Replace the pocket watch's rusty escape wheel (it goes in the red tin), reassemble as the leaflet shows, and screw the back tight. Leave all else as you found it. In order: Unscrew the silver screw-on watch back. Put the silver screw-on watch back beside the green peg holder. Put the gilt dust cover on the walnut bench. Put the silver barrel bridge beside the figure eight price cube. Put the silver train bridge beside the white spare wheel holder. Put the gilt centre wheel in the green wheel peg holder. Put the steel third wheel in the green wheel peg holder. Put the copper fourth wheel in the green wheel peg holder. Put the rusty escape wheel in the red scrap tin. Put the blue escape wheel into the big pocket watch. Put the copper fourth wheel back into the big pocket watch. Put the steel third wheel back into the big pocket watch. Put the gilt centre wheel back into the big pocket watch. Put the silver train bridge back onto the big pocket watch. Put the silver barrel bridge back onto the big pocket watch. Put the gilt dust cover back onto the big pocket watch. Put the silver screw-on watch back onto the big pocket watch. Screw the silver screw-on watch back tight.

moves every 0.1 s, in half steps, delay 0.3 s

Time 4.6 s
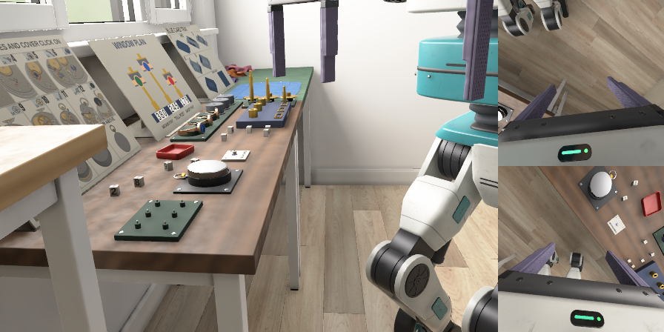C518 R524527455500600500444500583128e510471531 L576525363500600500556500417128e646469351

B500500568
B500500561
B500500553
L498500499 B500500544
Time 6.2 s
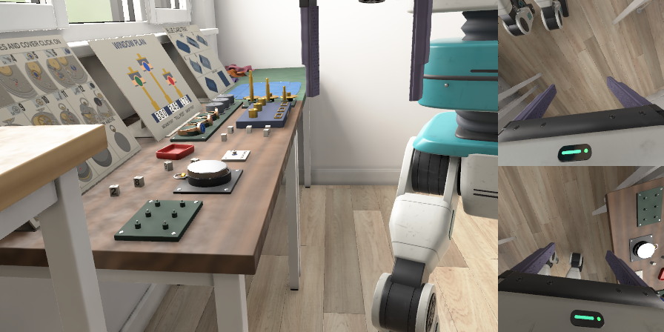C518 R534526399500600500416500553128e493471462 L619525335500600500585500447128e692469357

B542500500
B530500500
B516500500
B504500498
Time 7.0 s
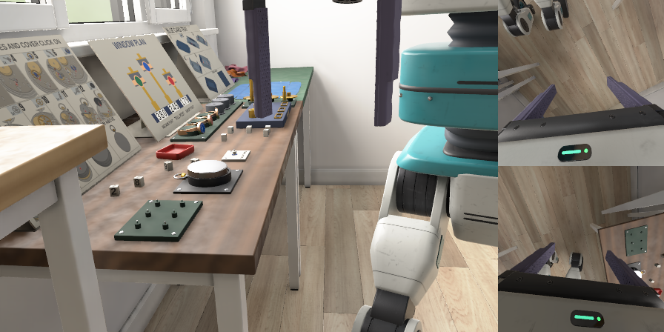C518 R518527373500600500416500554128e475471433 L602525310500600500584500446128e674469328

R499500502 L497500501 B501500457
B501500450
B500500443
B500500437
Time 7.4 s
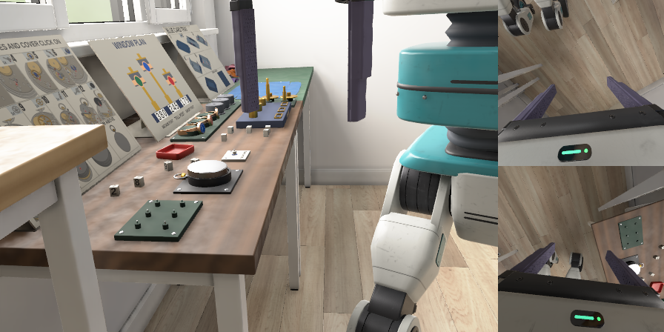C518 R512527381500600500421500561128e475471443 L590525311500600500579500439128e666469324

R499500502 B500500431
B500500427
B500500424
L499500502 B500500422
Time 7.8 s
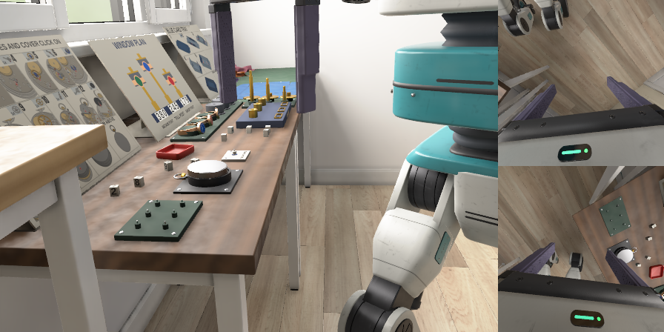C518 R503526399500600500433500574128e477471465 L566525315500600500567500426128e644469315

B500500420
B500500419
B500500419
B500500421
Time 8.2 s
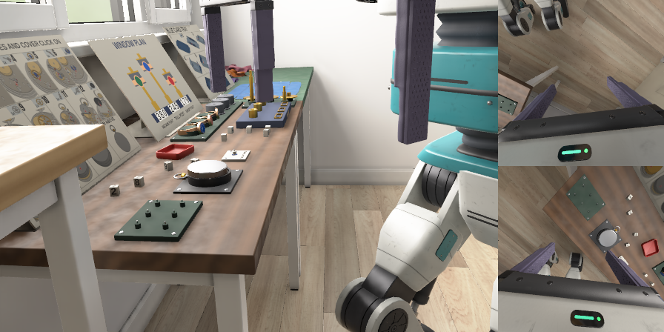C518 R495527424500600500452500588128e485471494 L537525327500600500548500412128e613469309

B500500424
B500500428
B500500432
B500500437
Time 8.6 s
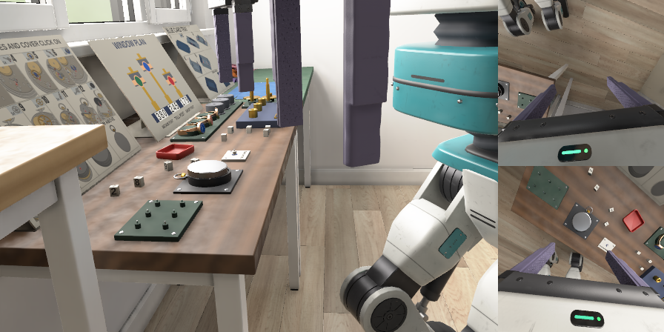C518 R493527451500600500475500597128e501471521 L511525347500600500525500403128e580469311

L501500498 B500500443
B500500450
B500500457
R499500497 B500500465
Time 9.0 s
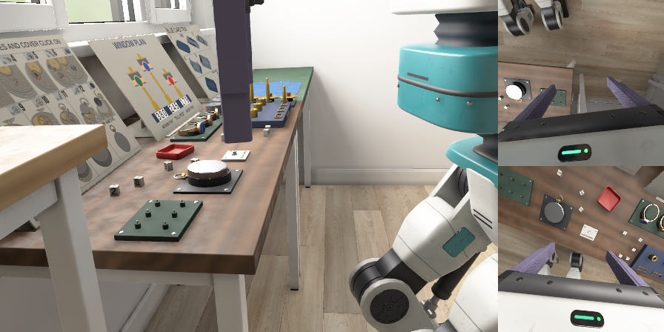C518 R497527473500600500495500600128e520471541 L494525368500600500505500400128e553469318

B500500474
L499500497 B500500483
B500500492
L501500498
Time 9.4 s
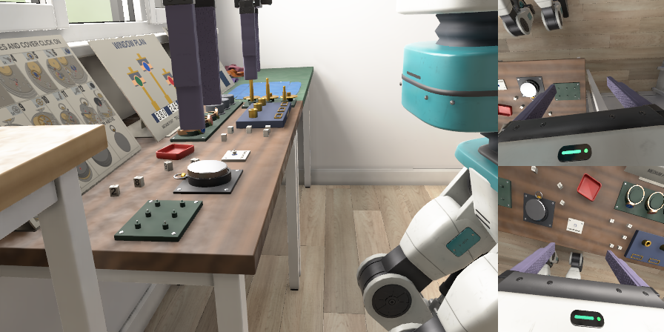C518 R502527485500600500507500600128e534471551 L485525382500600500493500400128e537469326

hold
hold
hold
R498506484502500508460 L498508521500502500464
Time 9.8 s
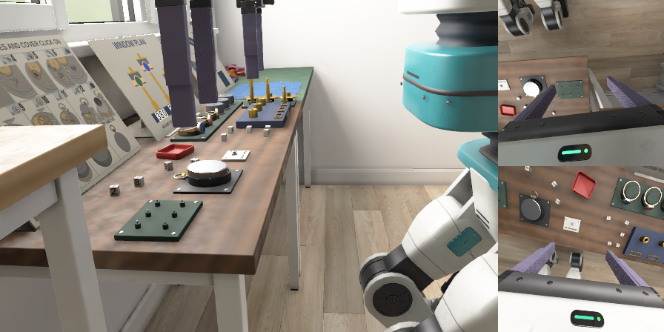C518 R502527488500600500510500600128e537471553 L484525384500600500490500400128e533469328

R496514466502502518460 L496516545
R496522449504502527460 L492524569499504502500
R496528435505502532500 L489530587501506503500
R495530429504502537460 L491534595501508503500
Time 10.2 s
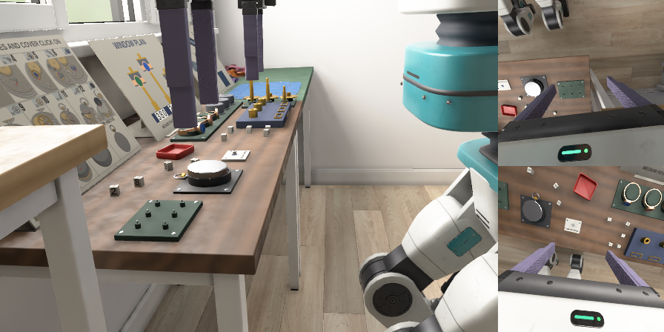C518 R502528485496600501510500600128e537471553 L484526387500600500490500401128e532469329

R495530429503502538460 L490532597502508504500
R496528427503502538460 L490532600502506504500e456504565
R496526425503502538460 L489534599501506503500e458502573
R496526427503502538500 L489536599502508501500e461506580
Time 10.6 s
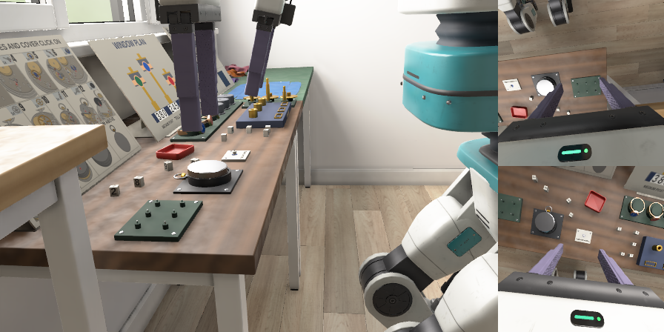C518 R501533473475597505512498599088e530470544 L482532403499600499486499401092e523470340

R497526430503502538470 L488536596503508502500e466512579
R498526428501502537500 L491540581502506504500e473520569
R498526428503502536500e493506375 L492546565501504503500
R499536437502500533500e503498381 L494552544
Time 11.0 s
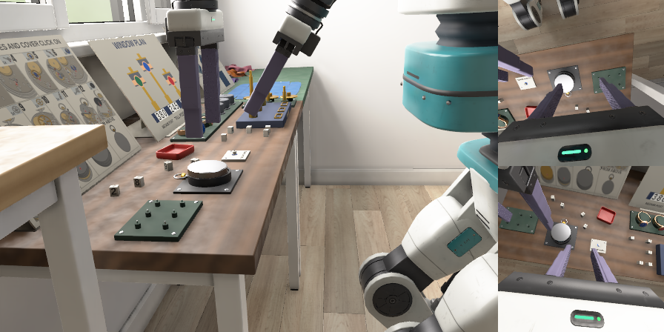C518 R499540455445583510515498599045e522471524 L480541428498600500480500402092e513471357

R499546451501500527500e508516402 L495554525502502501500
R499552470500500514500 L498542511
R500552483500500507500 L498528503
R500540493 L499514502501500503500
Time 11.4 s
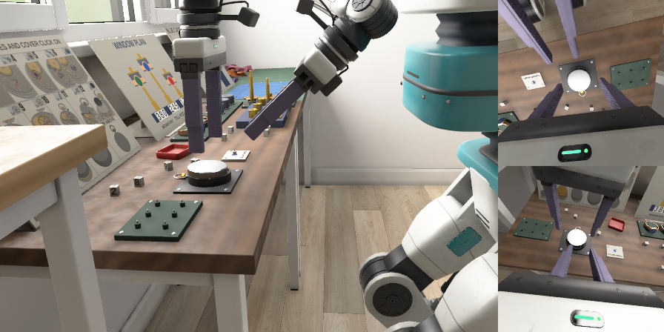C518 R499547441426566513516499599042e520473498 L479551440497600500477499403092e509475370

R501528498
R502514501
hold
hold
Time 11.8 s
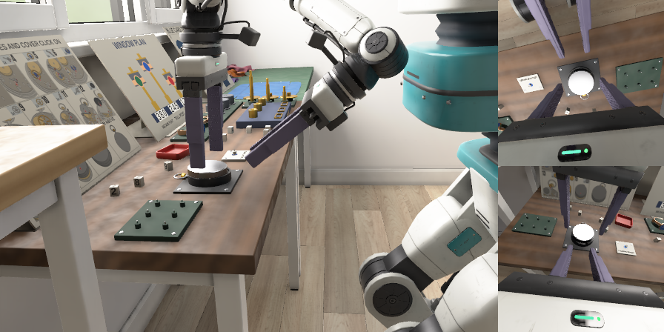C518 R498557438422561513517500599042e521479487 L479557441496600501477499403092e508479371

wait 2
L498510499
L497522498
L498524499
L499518502
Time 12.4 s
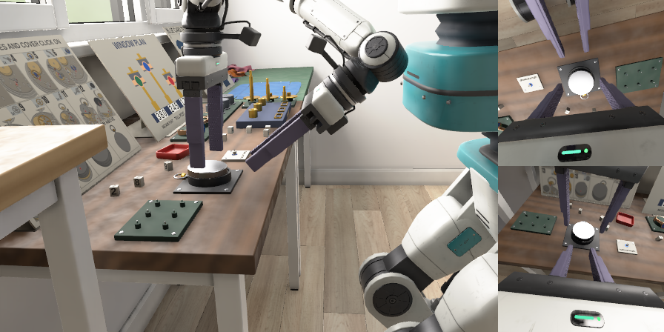C518 R498558438422562513517500599042e521480487 L479556441495600501477499403092e508479371

L499510502
hold
hold
L500500500500500500468
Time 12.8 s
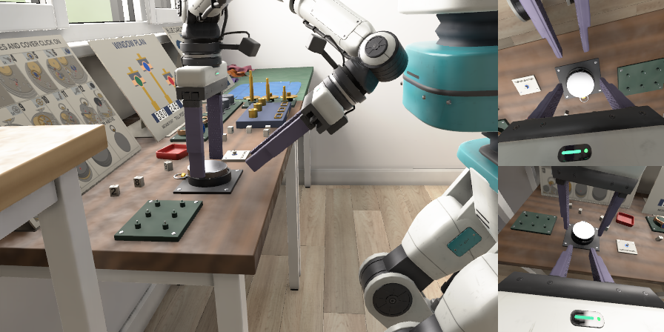C518 R498558438422562513517500599042e521480487 L478561441496600500477499403092e508481372

hold
hold
hold
hold
hold
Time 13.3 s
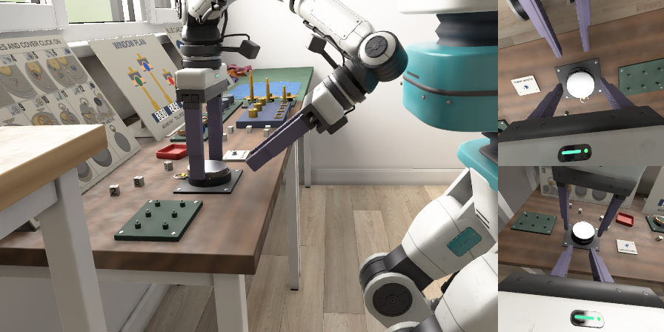C518 R498558438422562513517500599042e521480487 L478561441496600500477499403087e508482372

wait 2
L503494499499500497500
L506490499500500493500
L504488501500500493500
L502492501499494497500
L500494500498456499500
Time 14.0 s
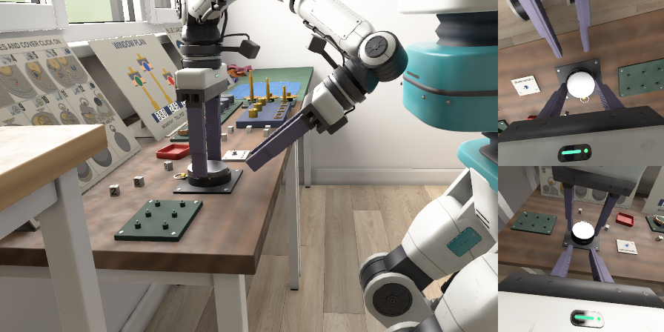C518 R498558438422562513517500599042e521480487 L479561441496600500477499403069e508481372

L500494500500418500500
L500496500500400500500
L500498500500398500500
L500498500500398500500
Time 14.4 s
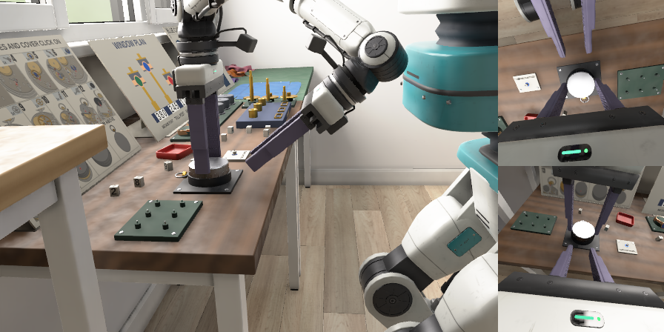C518 R498558438422562513517500599042e521480487 L479560441500600500491500400069e508481373

L500498500502396501500
L500498500502396501500e500490500
L500498500500398500500
L500496500500398500500
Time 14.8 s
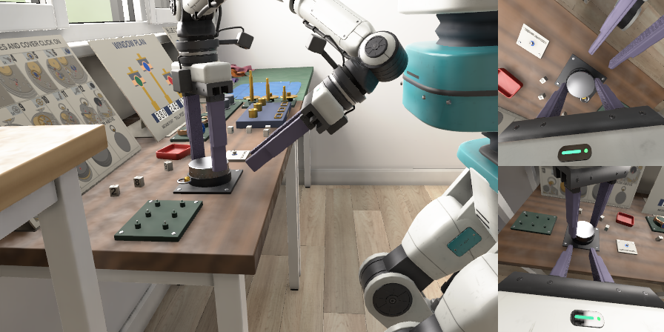C518 R498558438422562513517500599042e521480487 L479560441500600499562499422069e508481373

L500496500500396500500
L500498500500396500500
L500498500500396500500
L500498500500398500500
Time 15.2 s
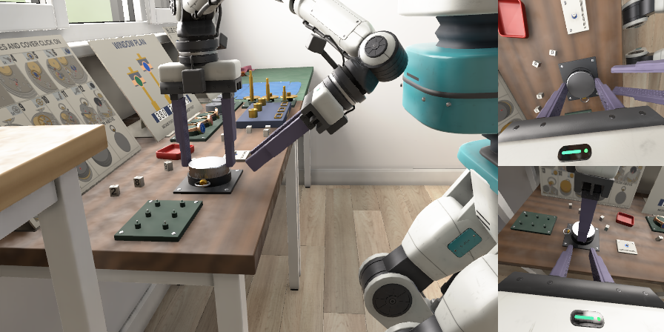C518 R498558438422562513517500599042e521481488 L479559441500600500599500488069e508480373

R497502501 L500498500500398500500
R489514502 L500498500500396500500
R479524503 L500498500500404500500
R476524503 L500502500498440499500
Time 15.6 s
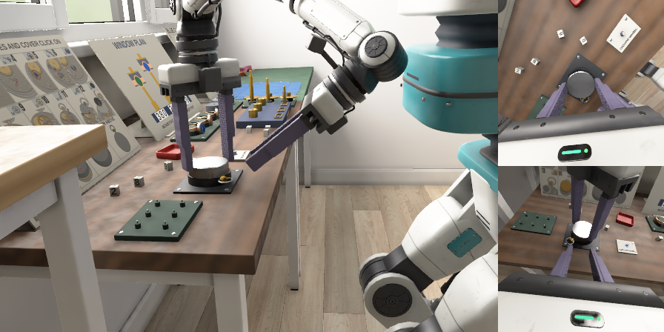C518 R498558438422562513517500599042e521481488 L479559441500600500578500562069e508479373

R478522504 L500506500499478494500
R483518503 L502508501499496494500
R486512503 L500504500499500494500
hold
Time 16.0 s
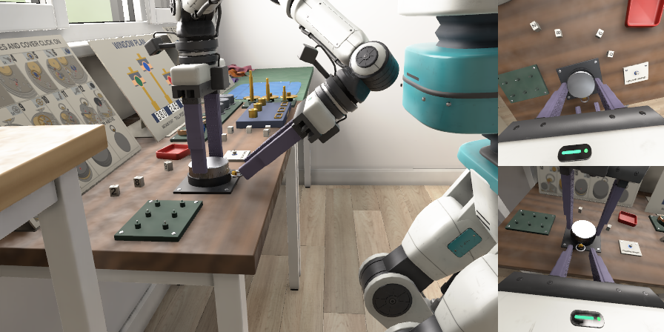C518 R495562438422562513517500599042e520482488 L479560441501600500525500597069e508479373

hold
hold
R500500500500500500472
hold
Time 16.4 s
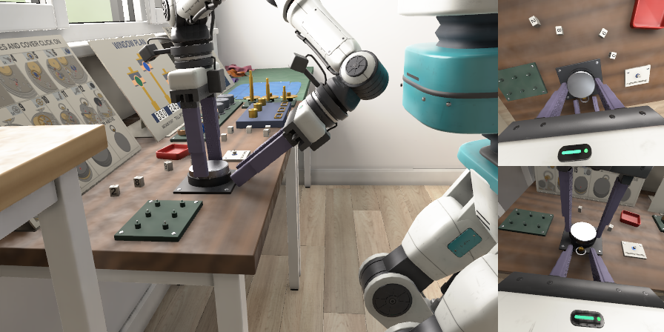C518 R492565439422562513517500599042e520483489 L479561441505600499523500597069e508481374

hold
hold
hold
hold
hold
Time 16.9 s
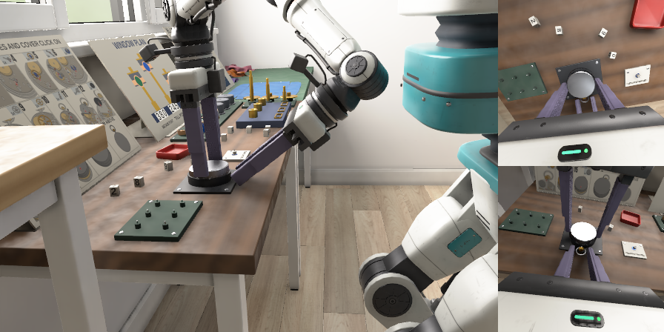C518 R492565439422562513517500599025e520483489 L479561441505600499523500597069e508481374

hold
L500498500497456501500
L500498500496412502500
L501498506497396501500
L502498504497394501500e499488504
L502498504497394501500
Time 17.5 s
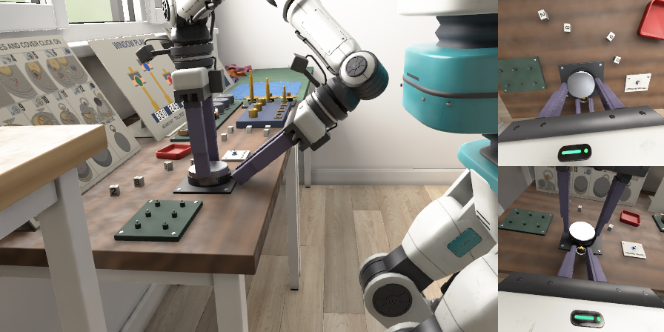C518 R492565439422562513517500599025e520483489 L479561440504600498502502600069e508481374

L502498504497396501500
L503498502496396499500
L502498501496396499500
L502498501496396499500
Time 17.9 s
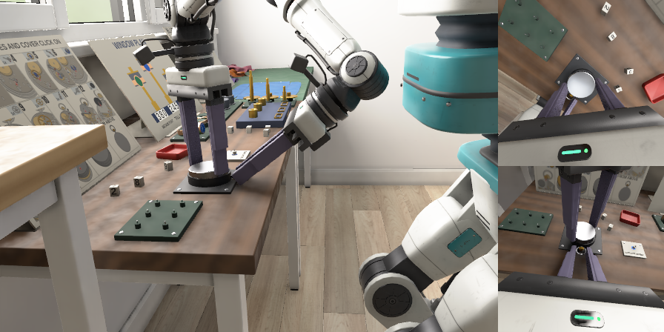C518 R492565439423562514517500599025e520483489 L479561441504600499430503572069e508479375

L502498501497404501500
L502498501498440499500
L502500501501478498510
L502500501501496498508
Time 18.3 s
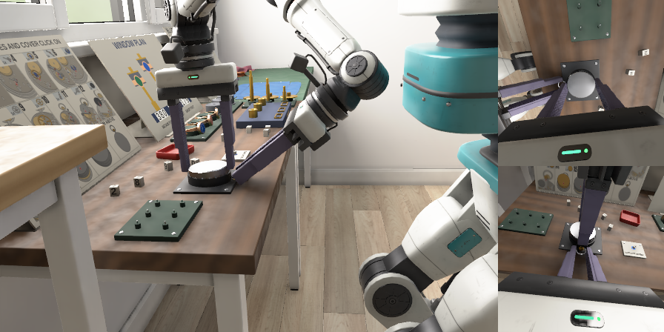C518 R492565439423562514517500599024e520483489 L479561441504600499400504502069e508477375

hold
hold
L500500500500508500500
L500500500503546499500
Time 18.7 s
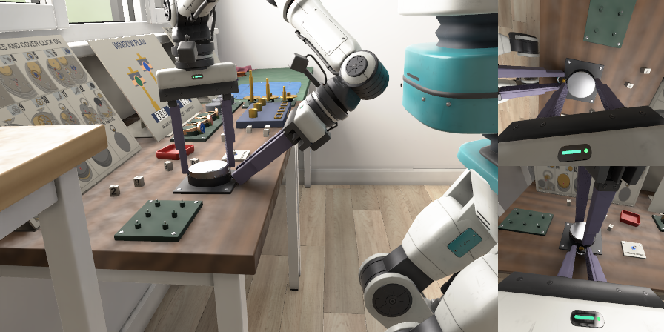C518 R492565439423562514517500599024e520483489 L479561441504600499401504484072e508477375

L500502500504588498500
L501502498504606498500
L500500500504610501500
L500500500504610501500
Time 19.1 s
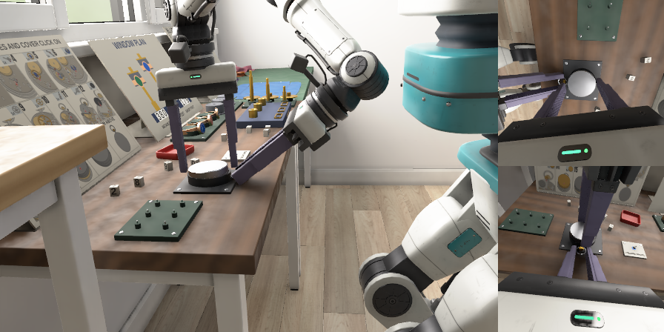C518 R492565439422562513517500599024e520483489 L479561441504600499400504508077e508477375

L500500500506610499500
L500500500506610499500e499500502
L498500499504610501500
L500500500504610501500
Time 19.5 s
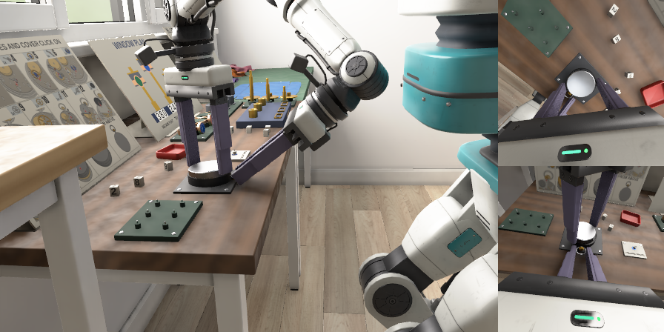C518 R492565439422562513517500599024e520483489 L479561441504600499439503579077e508479375

L500500500506610499500
L500500500506610499500
L500500500506610499500
L500500500504610501500
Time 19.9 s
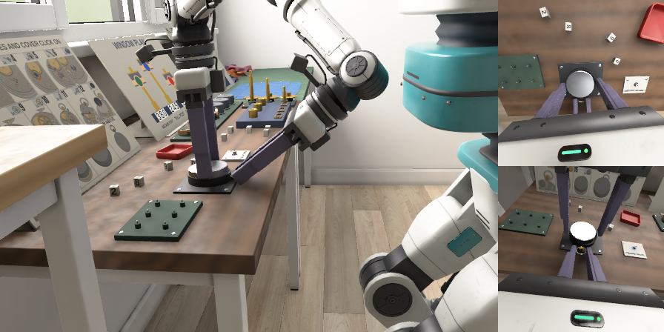C518 R492565439422562513517500599024e520483489 L479561441504600499517500598077e508480375

L500500500504610501500
L500500500506610499500
L500500500506610499500
L500500500503610499500
